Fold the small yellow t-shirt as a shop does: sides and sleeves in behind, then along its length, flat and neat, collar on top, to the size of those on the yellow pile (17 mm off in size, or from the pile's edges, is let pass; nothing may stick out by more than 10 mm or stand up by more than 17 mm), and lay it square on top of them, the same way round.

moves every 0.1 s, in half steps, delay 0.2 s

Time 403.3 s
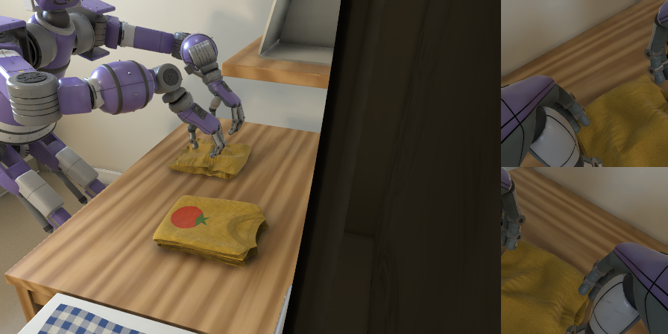C530 R476630502494598520598510480035t515522624i521572626m504572625r487572621e395579451 L486630535484598487407490535036t515477625i521426626m504427626r487425622e447591621

R523502493t501512498i500492499m500494499 L523502493502500499500t501489498i500508498m500504499
R525502492t500501500i500498500m500498500e517494513 L525502492t500499500i500502500m500501500
R525502494t500506499i500496499m500498499 L525502492t500495499i500504499m500502500
R525500494t499495501i500503501m500500501 L524502490501500502500t499505501i500497501m500500501
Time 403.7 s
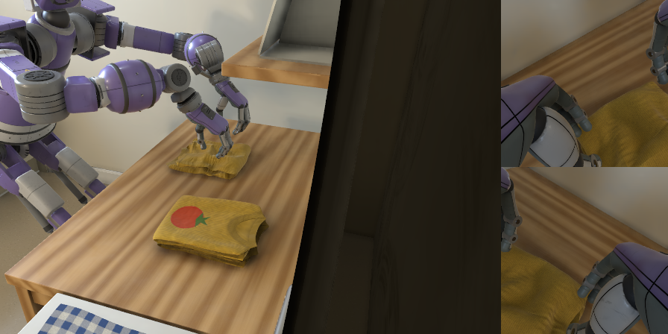C530 R481630500493598520597511480026t516527624i521567625m504570625r487570621e397579454 L491630533484598488407490535025t516472623i521433625m504430625r487430622e448590618

R523502493498500501500 L522502491e505490482
R525502492 L522502491
R523502493 L523502493
R522502495500500500500 L521502493
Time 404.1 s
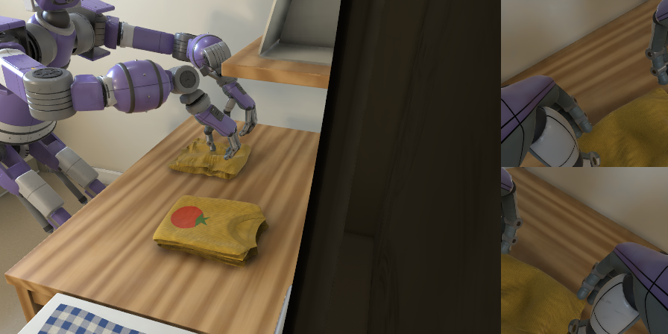C530 R487630498493598519597511480029t515525624i521569626m504570626r487570621e401579457 L496630531483598488407488535029t515475624i521431625m504430626r487430622e449589613

R520502496 L519500494500500500500
R518502496 L517500493
R515502495 L515502495
R513502496501500502500 L511502496
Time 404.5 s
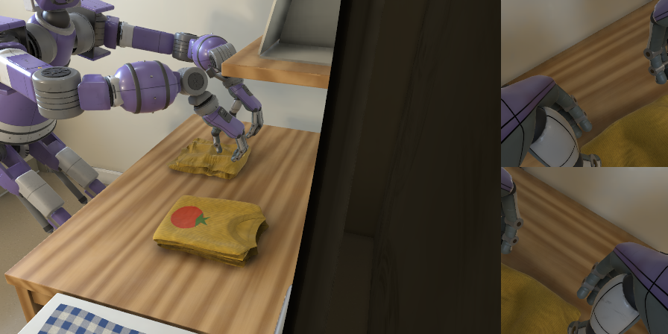C530 R491631497492598519597512480030t515524624i521569626m504569626r487570621e403579460 L501631530483598488407488535030t515476624i521431626m504430626r487430622e450589610

R510502499 L510502497
R506500498
L502500499
hold
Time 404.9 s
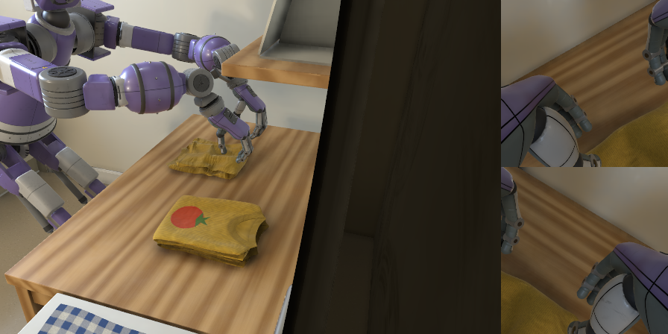C530 R494631497491598519597513480030t515524624i521569626m504569626r487570621e405579461 L503631529483598488407488535030t515476624i521431626m504430626r487430622e450589608

hold
hold
R501504502 L500504500502500499500
R501510504497498499500 L500510500502502499500
R502516506496496499500 L499516498502504499500
